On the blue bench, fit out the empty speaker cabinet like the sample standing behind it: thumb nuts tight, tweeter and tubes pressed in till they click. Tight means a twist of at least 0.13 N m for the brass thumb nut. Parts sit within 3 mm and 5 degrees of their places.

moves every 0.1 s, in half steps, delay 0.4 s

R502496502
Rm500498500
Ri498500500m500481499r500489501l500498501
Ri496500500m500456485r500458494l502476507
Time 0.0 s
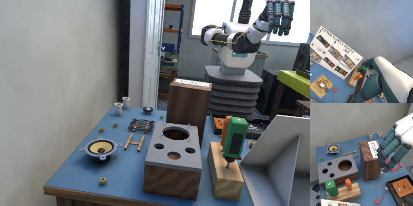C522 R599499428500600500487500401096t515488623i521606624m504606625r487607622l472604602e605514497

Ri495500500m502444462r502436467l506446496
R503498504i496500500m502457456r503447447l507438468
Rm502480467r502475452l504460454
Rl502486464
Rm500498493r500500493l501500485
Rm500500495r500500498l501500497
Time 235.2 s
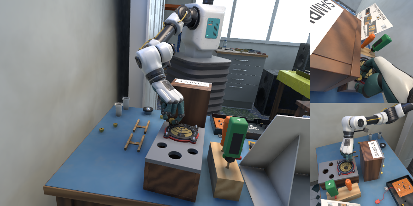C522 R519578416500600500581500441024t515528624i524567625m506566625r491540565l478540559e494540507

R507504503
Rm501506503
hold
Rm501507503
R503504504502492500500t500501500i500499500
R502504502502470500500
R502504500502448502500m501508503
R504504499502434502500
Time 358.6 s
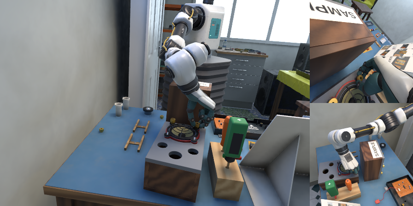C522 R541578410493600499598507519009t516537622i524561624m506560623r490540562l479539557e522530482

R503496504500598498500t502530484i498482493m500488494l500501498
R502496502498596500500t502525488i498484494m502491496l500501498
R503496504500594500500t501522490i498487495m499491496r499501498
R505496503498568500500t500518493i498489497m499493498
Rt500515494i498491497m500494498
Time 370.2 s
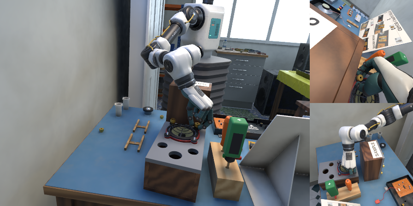C522 R541578410493600502593508465017t515532624i525564626m506563625r489543556l478542551e504535493

hold
Rt496496501
R499498504500500500500t500496501m500498500r500498505l501498504
Rt503499502i500497501m500500501r501497510l501498509
R500500502500504500500t503500501l501498508
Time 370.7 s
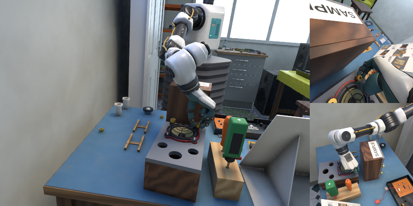C522 R541578410494600498598507520014t513534623i524564625m506563625r489543556l478542551e521530482

R498500502500530502500t503500501i500496500m500501500
R497502505500562502500t503509497i499496498m500493497r500500501l500500501
R497500507500586500500t504523490i498489495m499486494r500500498l500500498
R497500507500596500500t505528487i497485494m499484493r500500497l501500497
R501498504500600498500t505524489m499488494
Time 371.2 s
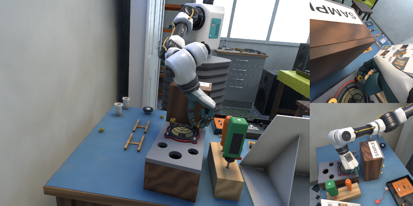C522 R541578410494600498598507520013t513534624i524562626m506563626r490540564l479539558e521530482

R503496504500598498500t506523490m500488495r500500497l501501497
R503496504498598498500t506521491i497486495m500489495r500500497
R502496502498586500500t506517494i498489496m500492497l500500498
R502496502498556500500t505510497i498494498m500494498r500500497l500500498
Rt505509497m500495498l500500498
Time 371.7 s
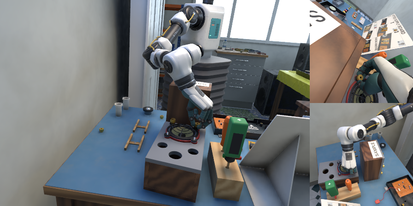C522 R541578410493600503590508458007t512538622i524561625m505559624r491540563l479539557e502535494

Rt506510497r500501497l500501498
Rl500501498
Rt506512496m500494498
R500496502500512500500t506513496i499493498r499501499l500501499
R500496502500526500500
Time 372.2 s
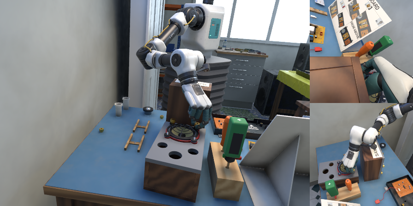C522 R541578411496600505554507416008t511537623i524560625m506560625r491540559l479540553e496538501

R500498502500528500500
Rt505512496i498494498r500502499
Rt505510496i498495498m500495497
Rt505509497m500495498
hold
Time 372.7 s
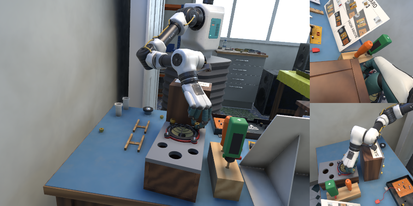C522 R541578411497600506548507412008t512537623i524560625m506560625r490541557l478541551e496538501

Rt504506498i499497499m500497499
R500496502500498500500t501502500i500499500m500499500
R500496502500486500500t500499500i500502500m500501500
R500498502500456500500t500498500i500503500m500503500
R500498502500426502500t500498500
R500496502500408500500
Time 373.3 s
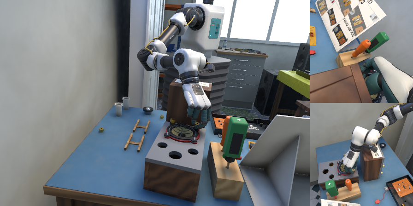C522 R541578411497600506542507409009t512536623i524561625m506560625r490543556l478541551e497540501

R500496502500404500500
R502496502500404500500
R502496502500404500500
R502498500500404500500i500498500
R500500500500406500500i500499500m500499500
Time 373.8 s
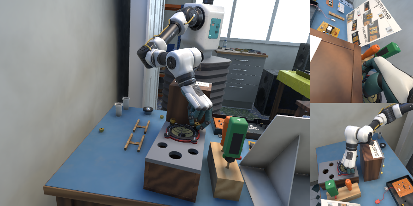C522 R541579411494600504579507440015t511534623i525564625m506563625r490543556l478541551e497536498

R503498504500432500500t498499500
R501498506500464500500
Rt498498500i500499500
R499498504t497498500
Ri500499500
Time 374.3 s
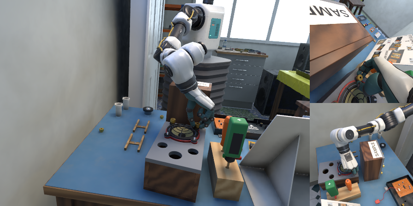C522 R541578410494600499599507512013t513535623i525564625m506563625r490543556l478541551e516532485

hold
Rt498496501m500501500
R501498504500502500500
hold
R498498502500504498500t498496501
R498498502501506496500i500501500
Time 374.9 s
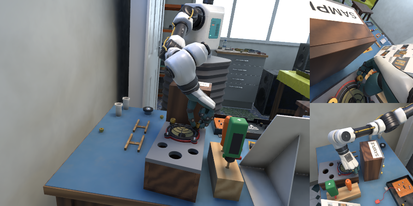C522 R541578410494600499598507520013t512535622i525563625m506563625r490543556l478541551e522530481

R496498503500510490500
R496498503502510489500t498495501
R496498503500508492500
hold
Rt499495501
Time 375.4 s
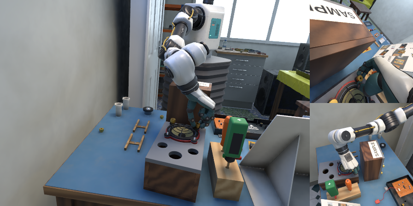C522 R541578410495600499598505518014t511534623i525563625m506564625r490543556l478541551e521530482

Rt499494501
Rt503495502i499497500m500497500r500498507l500498506
Rt504499502i499496500m500495500r500497510l501498508
R501500506t504500502r500498509
R499500506500502500500t502501501i500501500m500498500
Rt503510497i499494498m500494497r500501500
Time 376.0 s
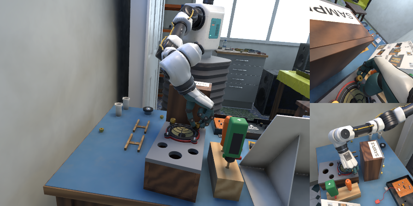C522 R541578410500600500599500513014t511534623i525563625m506564625r490543556l478541551e518530483

Rt505527488i497485495m499486493r500500497l500500498
R501500506500504500500t507538478i496478490m499480488
R499500506500522500500t507535480i496479491m499481490r500500497l500500497
R499498506500544500500t508534481i496477490m501486493r500500497l501500498
R502496508500560500500i496475489m503498500r500500497l501501498
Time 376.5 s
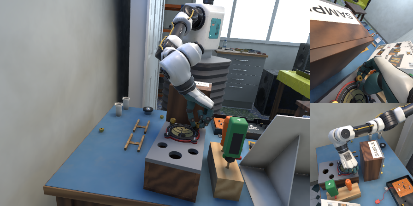C522 R541578410500600500599500513011t513535624i524562625m506561626r490540566l479539559e518530483

R503498507500566500500t509528486i497478492m502495498r500500497l501501498
R506498509500548500500t506523489i498478492m500496498r500500497l500500498
Rt505518492i497481493m499499499l500500498
R508500509500506500500t504512496i497484495m499501500r500501497l500500498
Rt504507498i496488496m500503501l500501498
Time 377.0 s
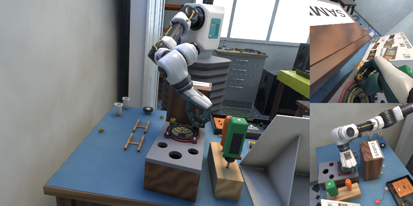C522 R540578410500600500599500489000t513542621i523564626m506547620r490540561l479540556e508533488

Rt505504499i497490497m501507503
Rt503503499i499494498m500504502
Rt500501500i500499500m500501501r500499501l500499501
Rt499499500i500501500m500502500
Rt500497500i500504500m500504501
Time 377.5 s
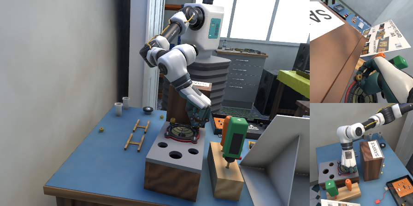C522 R540578410500600500595500468000t512540622i525563626m505547620r491541557l479540552e501533493

Rt500493500i500507499m500512502r500500502l500500501
Rt501492501i499506499m500518505r500500502l501499502
Rt502491502i499501500m501522507r499501504l501498503
Rt502490503i499497500m502525508r499500504l500499505
Rt502490502i499496500r500499503l500500504
Rt502491502m501500501r500499503
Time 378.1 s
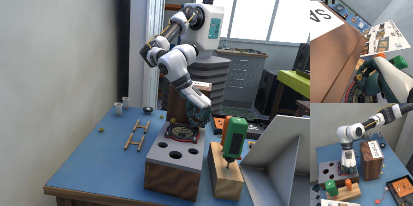C522 R540578410499600500595500468007t513536622i525568626m505548618r491540559l478540553e501533493

Rt502492502m500494500r500500502
Rt500495501i500499500m499493499r500500502l500500501
Rt499497500
R498496502500498500500t498500500r500501502
R498496502500480500500t497502500m500499500r500501501
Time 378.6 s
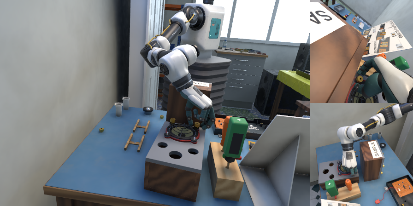C522 R541579411500600500595500469028t517526625i524566625m507571626r490539564l479539558e501534493

R500496500500458500500t497503500
R502496500500440500500t496502500
R504496499500434500500t494501499
R504498499500450500500t492499500
R502498502t491497500
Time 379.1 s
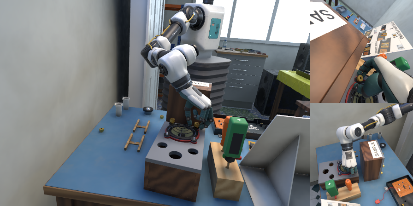C522 R541579411500600500597500475024t519527625i524566625m506566625r490540566l478539559e502533493

Rt493495500
Rt493495500
Rt494494501
Rt495493501
Rt496492501
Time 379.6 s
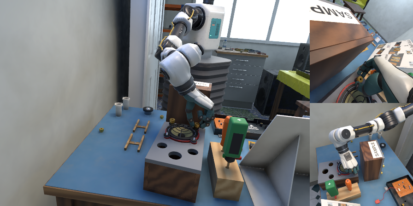C522 R541578410500600501599500511019t516532624i524566625m506566625r490540566l478539559e517530483

Rt496492501
Rt496492502
Rt497492502
Rt497491502
Rt498491501
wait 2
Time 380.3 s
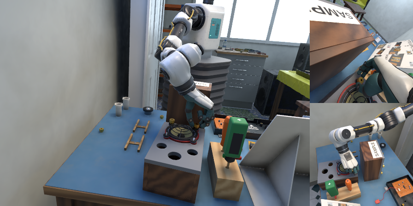C522 R541578410500600500599500511020t513530624i524566625m506566625r490540566l478539559e517531483

Rt499492501
Rt499492501
Rt500492501
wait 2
Rt501493501
hold
Rt501494501
R498498502t501497501i500495500m500495500
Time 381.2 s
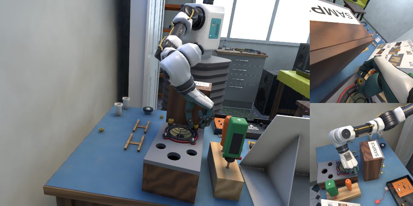C522 R541578410500600500599500511023t513527624i524566625m506566625r490540566l478539559e517531483

R496498501t501499500
R493496497t501500500i500495500m500495500
R494496499t500501500i500497500
Rt501512497i499494498m500495498r500500499l501500499
R499498504500502500500t502527490i498487495m499488494r500500497l501501498
R501496504498508500500t504541478i497480490m499482489l501501497
R501496504498530500500t503535482i497484492m499484491r500500497
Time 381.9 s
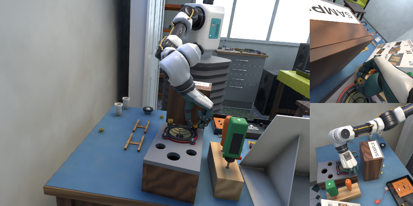C522 R540578410500600500599500511017t516529624i524561625m506561625r490540566l478539559e518530483

R503494504498550500500t503535481m500482490r500500497l500500498
R503494504500564498500t502535479i494491495m499478487r500500497l500500498
R503494504500562498500t501532481i497489495r500500497l500500498
R502494502500542498500t500531482i497485493m504475486r500500497l500501498
Rt499526484m500478489l500501498
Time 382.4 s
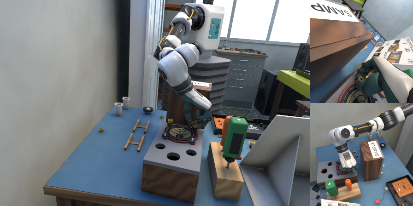C522 R539579409499600500600501504002t519538622i526551622m505559624r490540563l479540557e515531484

Rt498525486i496485493m499479490r500501497l500501498
Rt497521489i495488495m500482491l500501498
Rt496512495i494488496m500491496l500501498
Rt498481509i498506502m501513507r500499508l501498507
Rt499479510m501514507
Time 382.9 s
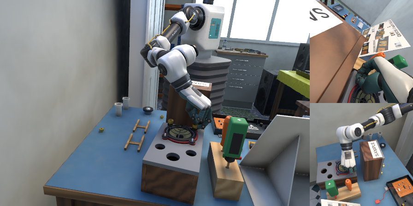C522 R540578410500600500595500467000t522546619i526552623m505558624r490540559l479541553e501533493

Ri500506502m501512506
Rt499473508i500511501m501518504r499500503l500500502
Rl500500501
Rt498475506
Rt497478504i499503500
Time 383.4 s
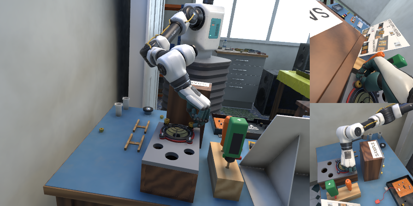C522 R540578410500600500594500467000t516555617i524554624m505548621r491540563l479539557e501533493

Rt497479503
Rt496479503
Rt496477503
Rt495478503
Rt494481502
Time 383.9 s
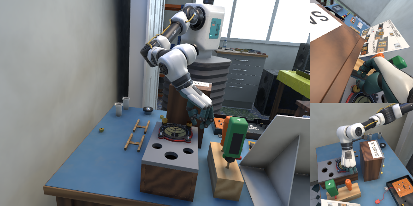C522 R541578410501600500594500467012t518538622i524565625m506565625r490540566l479539559e501533493

Rt493483502
hold
Rt492485501
Rt492486501
Ri500501500m500501500
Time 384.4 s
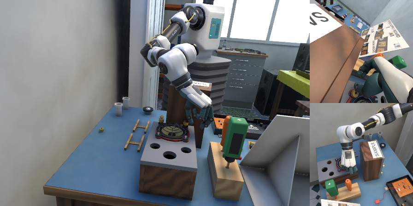C522 R541577410501600500594500467023t518527624i523566625m506566625r490540566l479539560e501533493

Rt491486501
hold
Rt491487500
R490502500t490487500
R490498500
R490492500
R488476502498496500500t491489500
R485464509498490500500t495493500
R471464516500478500500t498496500
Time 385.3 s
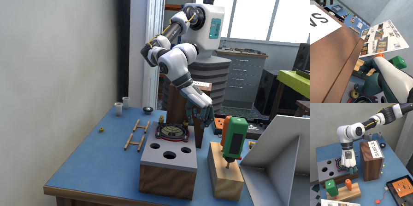C522 R541577410501600500594500467025t517527625i523566625m506567625r490540566l479539560e501533493

R461478520500470500500t502502500
R463498517500472500500t507509500
R474512513500480500500t507511499
R487510509500488500500
R497502505t503505499
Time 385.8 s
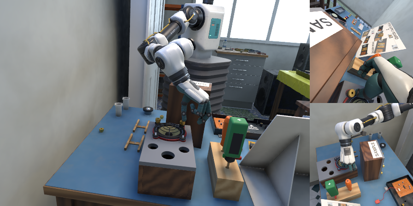C522 R537573410500600500596500473036t507516625i523567625m506567625r490540566l479539560e498529493

hold
hold
R497504505
R491512506
R487518507
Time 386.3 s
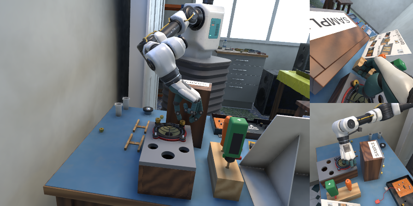C522 R531574413500600500599500488025t514527624i523567625m506567625r490540566l479539560e498527492

R487516505
R493510505
R499502504
R501498504
hold
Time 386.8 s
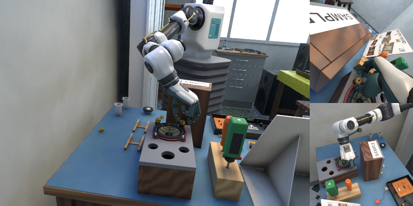C522 R530577413500600500599500488024t515527624i523567625m506567625r490540566l479539560e497528492

hold
R500496502500474502500t500501500i500498500m500499500
R500496502500452502500t500509498i500494499m500495499r500501498l500500498
R504496501500454500500t500517495i499490497m500491497r500500497l500500497
Rt500520494i499489497m500489496l501500497
Rt498493502i500504501m500503501r500500502l500500502
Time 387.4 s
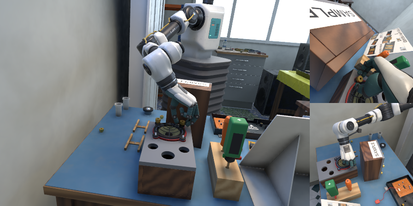C522 R529578413500600500599500488024t516528624i523567625m506567625r490540566l479539560e497528492

Rt498491502i500505501m500506502r500500502l500500502
Rt498490502i500505501m500507502
R503496504t500509498i499494499m500495499
R505498503t502525491i498485496m500486495r500500497l501501498
R505498503500502500500t505539481i497478492m499479491
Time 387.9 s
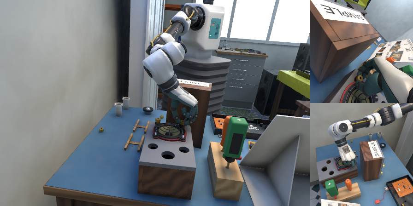C522 R529578413500600500599500512011t516535623i524562625m506560624r490540564l479539557e508528486

Rt506541475i497479490m499482490l501500497
Rm499484491r500500497l500500498
R507496505500502500500t507541475i497478490m500483491l500500498
R505496505500516500500i498477490r500500497l500500498
R505496505500538500500m501485492r500501497l501501498
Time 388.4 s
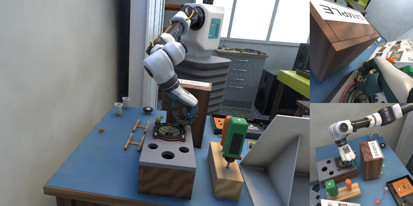C522 R529578413500600500599500511009t515535623i523560625m506558623r490540563l479540557e508529486

R505496505500556500500t507537478i496475489m503497499l501501498
R509492506498564498500t504519489i495493497m501498501r500501497l500501498
R507492507498554498500t499471516i501513507m501515510r500500505l500499504
R505496505500530498500m501514509
Ri502510505m501512507
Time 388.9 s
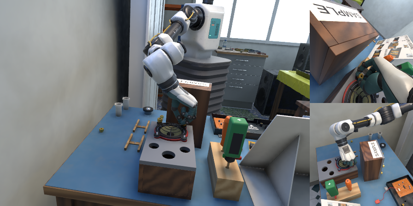C522 R528579413499600500600501500000t515552617i526549621m504544616r490540560l479540554e503529489

Rm501511505r500500502
R502498500500500500500t499472512r500500502l500500502
Rt499472512m501511505r500500502
Rt498471513i501507501m501512505r500500502
Ri502508501m500512504
